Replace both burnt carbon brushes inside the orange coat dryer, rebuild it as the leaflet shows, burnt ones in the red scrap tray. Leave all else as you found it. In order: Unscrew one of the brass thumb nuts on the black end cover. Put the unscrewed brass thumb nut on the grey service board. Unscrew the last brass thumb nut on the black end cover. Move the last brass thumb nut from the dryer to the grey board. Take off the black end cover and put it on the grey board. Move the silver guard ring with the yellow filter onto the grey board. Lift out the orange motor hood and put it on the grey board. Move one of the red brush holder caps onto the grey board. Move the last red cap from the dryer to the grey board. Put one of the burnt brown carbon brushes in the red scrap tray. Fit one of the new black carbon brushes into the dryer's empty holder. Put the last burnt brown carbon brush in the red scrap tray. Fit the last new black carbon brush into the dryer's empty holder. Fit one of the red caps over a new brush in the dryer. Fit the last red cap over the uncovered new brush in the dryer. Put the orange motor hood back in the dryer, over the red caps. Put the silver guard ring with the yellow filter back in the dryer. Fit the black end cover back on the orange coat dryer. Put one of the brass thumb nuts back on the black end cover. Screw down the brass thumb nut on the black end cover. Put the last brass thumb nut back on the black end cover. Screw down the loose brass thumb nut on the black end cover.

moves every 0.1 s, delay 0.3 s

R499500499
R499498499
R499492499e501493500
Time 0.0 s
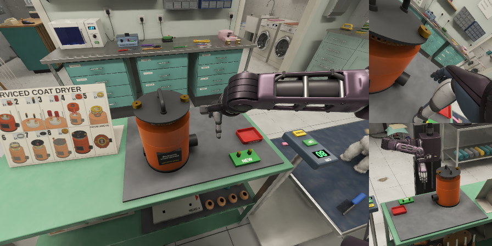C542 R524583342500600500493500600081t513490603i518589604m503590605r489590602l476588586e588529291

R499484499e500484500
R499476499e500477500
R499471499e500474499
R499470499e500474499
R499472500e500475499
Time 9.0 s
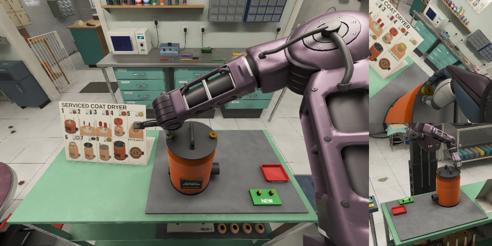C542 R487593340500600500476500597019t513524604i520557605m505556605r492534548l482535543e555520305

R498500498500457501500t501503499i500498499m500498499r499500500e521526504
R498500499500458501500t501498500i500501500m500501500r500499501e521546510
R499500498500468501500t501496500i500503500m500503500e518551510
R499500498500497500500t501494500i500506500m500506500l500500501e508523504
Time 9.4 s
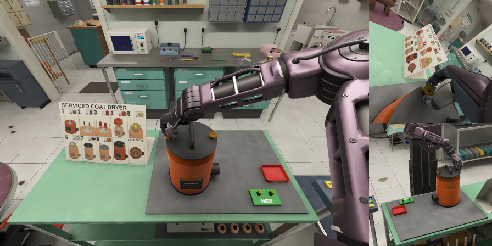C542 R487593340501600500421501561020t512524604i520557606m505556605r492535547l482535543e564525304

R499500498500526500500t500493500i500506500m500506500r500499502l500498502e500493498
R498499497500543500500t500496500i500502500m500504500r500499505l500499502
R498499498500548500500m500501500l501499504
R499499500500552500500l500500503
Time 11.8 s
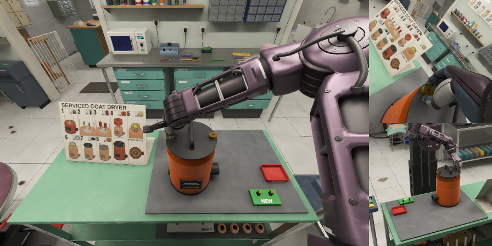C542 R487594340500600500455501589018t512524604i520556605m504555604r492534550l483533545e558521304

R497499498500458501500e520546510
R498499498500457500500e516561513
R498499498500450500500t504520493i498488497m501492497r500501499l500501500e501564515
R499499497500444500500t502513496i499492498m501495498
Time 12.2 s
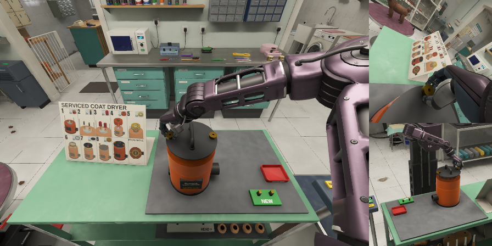C542 R487593340501600500413501549019t511524604i520556605m504555604r491534548l482534543e566531305

R499499496499439500500t500503499i500498499m500499499e468528514
R499499496499444500500t499498500i500501500m499501500r500499500l500499500e461507512
R499499496500465501500t500497500i500503500m499503500e472499508
Rt500493500i500507500m500507500r500499501l500499501e488497503
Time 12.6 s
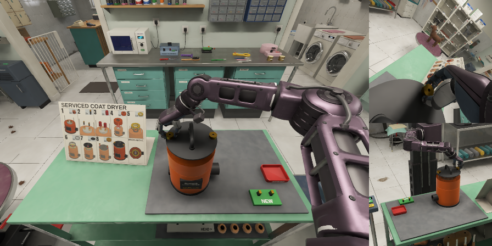C542 R487593340500600500404500472020t511524604i520557605m505556605r492535547l482535543e562550311

Rt501494500i500505500m501507500r500500502
R499499500500500499500m501504501r500499505l501499504
Rt501499500
hold
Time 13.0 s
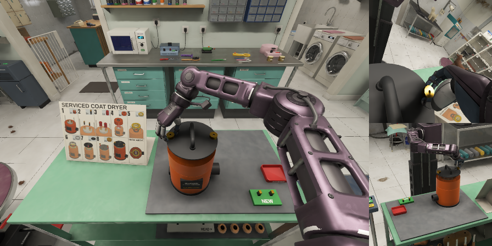C542 R487593340499600500417499444032t511517604i520562605m504561605r492534548l481534544e556549313

R499500498r500500502l500500501
R500500498501517499500r500500502l500500501
R500500499501540499500l500500501
R500499499500555500500r500500502l500500501e537478486
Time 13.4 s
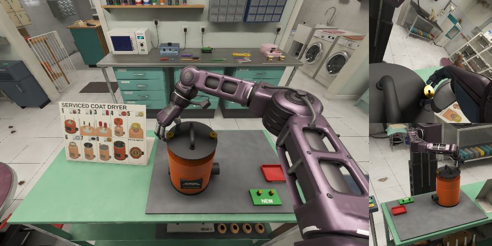C542 R487593340499600500417499444034t512516604i520563605m505563606r492533552l482533547e555549313

R499499498500559501500l500500501
R498499498500555501500l500500502e513452484
R497499498500547501500
R499499498500541501500
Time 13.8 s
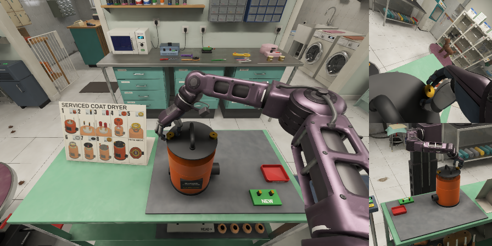C542 R487593340501600500400501494034t512516604i520563605m505563606r492533555l482533548e566542308

R499499498500541500500e488471493
R500499498500545500500e491494501
R499499500501548500500
R498499501501553500500
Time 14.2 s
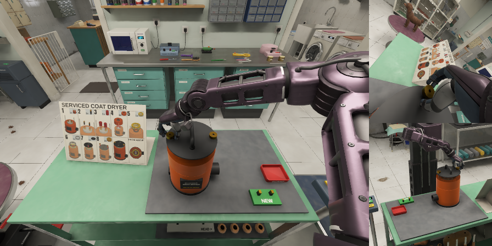C542 R487593340501600500416501554034t512516604i520563605m505563606r492533555l482533550e564525304

R497499500501558500500e459491507
R497499498500561500500e445479501
R498500498500562500500t500504500i500495500m500495500e436475495
R499500499500563499500t500505500e428472487
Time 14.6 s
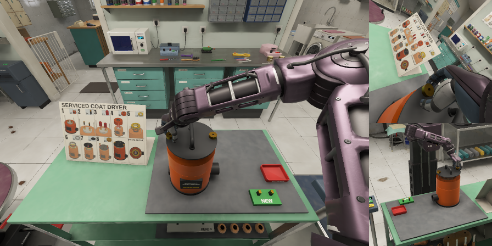C542 R487593340500600499477501597034t512516604i520563605m505563606r492533555l482533550e555524307

R500499499501564499500i500495500m500494500e432484487
R500498499500564499500t500504500i500495500m500495500e438494487
R499500498500558499500t501500500i500499500m500499500e443499485
R498500498499520499500t501509498i499496499m500496498r500501499l501500499e475497492
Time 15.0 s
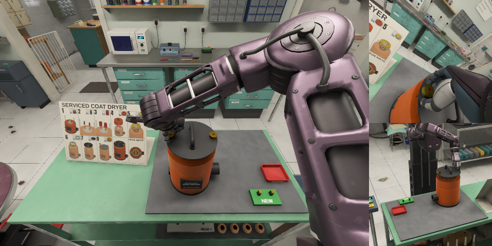C542 R487593340499600500547501588026t512519604i520558605m505558606r492533555l482533550e530515303

R498499499500476499500t502519494i499492497m500492496r500500498l501500498e518498504
R500499499500446500500t503525491i498487495m500488494r500500497
R501498499500438501500t502522492l501500498
R499498499499437501500t502523492i498486496m499488496r500500498l501500498e562507509
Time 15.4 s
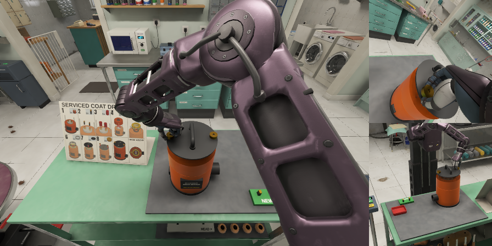C542 R488593340501600500580499561020t513523604i520556605m505555605r492534554l482533549e522514301

R498498499500439500500m499489496r500500498
R499498499500438501500r500500498l500500498
R499499498500440500500r500500498l500500498
R499499498500445500500
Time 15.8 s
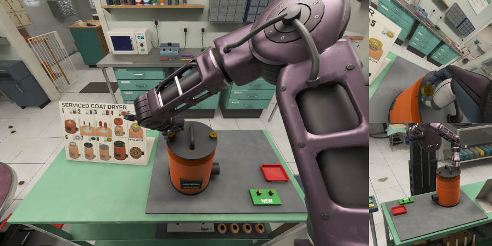C542 R487593340500600499508501600019t512523604i520555605m504554605r492533552l483533547e543516304

R499499497500451500500t502521493i499487496m500490496r500500498l500501498e529507496
R499499497500456501500t502520493
R498499498500459501500t501519494i498487496m500490496r500501498e522526505
R498499498500460501500t502517494i498488496m501491496l500501499e524546511
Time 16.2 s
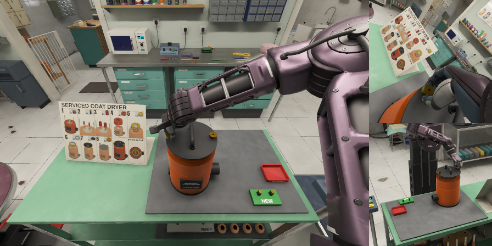C542 R487593340501600500437501578019t513524604i520556605m504554605r492533550l483533545e559520303

R499499498499460500500t502516495i498490497e520558513
R499499498499454500500t502515495m500492497r499501499e507562514
R499499498499447500500t502513496i499492497m500493497
R500499498500441500500t501506499i500497499m500497499r500501500
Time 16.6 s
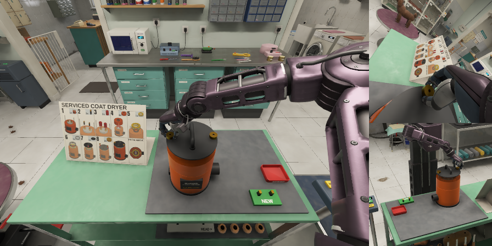C542 R487593340501600501406500534019t512523604i520555605m505554605r492534548l482534543e567534306

R499499497500441501500t500499500i500501500m500501500r501499501e462518514
R499499497500474501500t500497500i500502500m500502500
R500499498500519500500t500496500i500504500m500504500
R501500498501549499500t500495500i500506500m500507500r500500502l500499503e533480487
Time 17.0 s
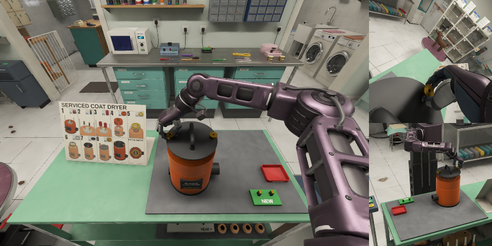C542 R487593340501600500404501471021t512523604i520556605m505555605r492535547l482534543e560550312

R501499498501556499500r499501504
R499499499501553500500t501498500r499500504l500498503
R497499499501549501500r500499503l500499504
R497499498501545501500r500499503
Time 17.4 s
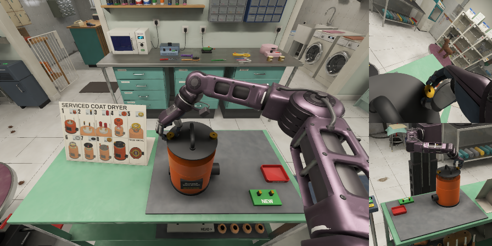C542 R487593340501600500400501503033t512516604i520562605m505562605r492534550l482534545e567544309

R498499497500547500500e493480497
R499499498500551501500
R499499500501554501500r500501501l500500501
R498499501501558500500e463487507
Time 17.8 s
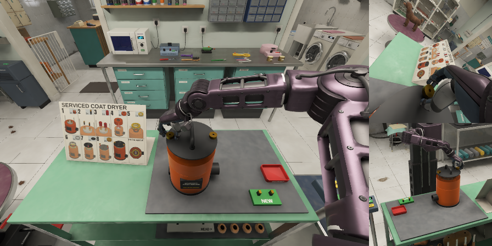C542 R487593340501600500417501556034t513516604i520563605m505563605r492533554l482532549e567531306

R497499500500561500500e446473503
R498499499500563499500e433461495
R499499498500563499500t500504500i500495500m500495500e426460487
R500499499501563499500e426470482
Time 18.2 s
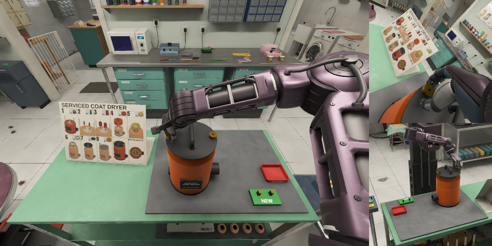C542 R487593340500600499476501597034t513516604i520563605m505563605r492534555l482533550e554526308

R500499499501563499500t500504500i500495500m500495500e436489487
R500499499500563499500t500503500i500495500m500495500e439497486
R499500498499552499500t500499500i500499500m500499500e447499485
R497499499500529500500t501509498i500496499m500496498l501500499
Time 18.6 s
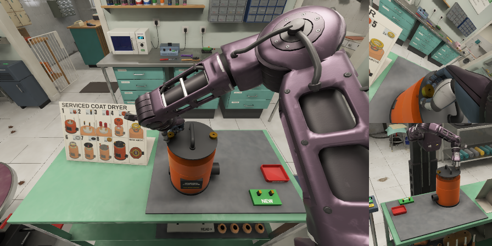C541 R487593340500600500556500583027t513519604i520559605m505558605r492534555l482533550e528515303

R498499498500511500500t502519495i499492498m500492497r500500498l501500498
Rt503526491i498487496m500487495
Ri498487496r500500498l501500498
R500499499500497500500t503525491i498486496m499488495r500500498l501500498
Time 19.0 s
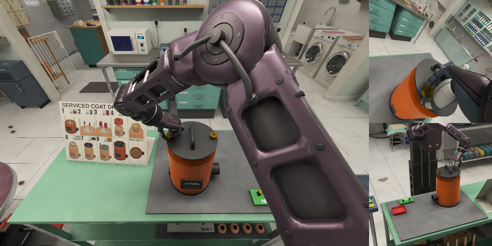C542 R487593340500600500593500538021t512523604i520556605m505555605r492534555l482533549e515515299

R500499499500479500500r500500498e518497504
R500499499499457500500r500500498l500500498e541499512
R500499499500442500500t502523491r500500498l500500498
R500499499500439501500t501521492i499487495m501490496r500500498l500500498e553496507
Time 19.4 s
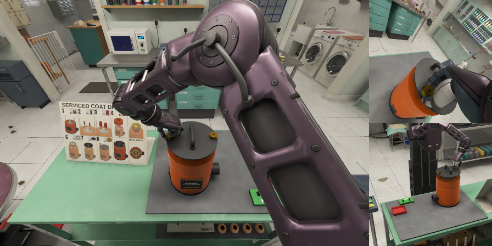C542 R487593340500600500591500541019t513523604i520555605m505554605r492534552l483533547e516514300

R499499498500438500500t501520493i499489496m501492497r499500498e562508510
R499499498500438500500t501519494r499501498l500501499e568520511
R499499499500439501500t501517495
R499499498500439501500t501518494l500501499
